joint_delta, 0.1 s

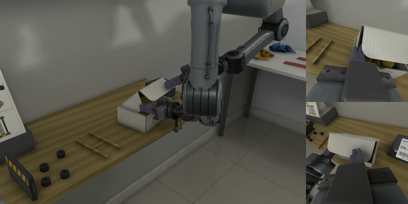R joints -16 36 -67 114 43 -17 10, 289 -59 170, 80 37 -48, 42 -91 0, 2. L joints -9 15 -74 77 73 1 27, 322 79 111, 98 0 -21, 0 -100 0, 3. Torso joints 690. Base. Camera -240 935 660, 46 -76 -46, -85 -53 3

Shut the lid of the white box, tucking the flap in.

R498496498480503530511504 L500501500503500499498515 B500500500
